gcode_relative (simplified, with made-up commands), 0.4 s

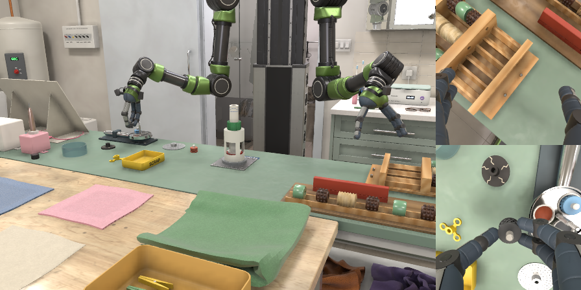R 425 -511 105, 14 -11 -98, -99 -5 -13, 22, tips 0 -20 145, 12 19 146, -12 19 146. L 486 433 143, 44 24 -87, 47 -88 0, 126, tips 0 75 145, 12 -74 147, -12 -74 147. Base. Camera 1768 370 465, -90 -33 -28, -34 94 -2

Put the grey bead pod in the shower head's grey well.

T1 G91 G1 X-67.2 Y13.3 Z14.0 A6.2 B8.0 C6.6 S7.1
T2 G91 G1 X0.4 Y0.3 Z-0.3
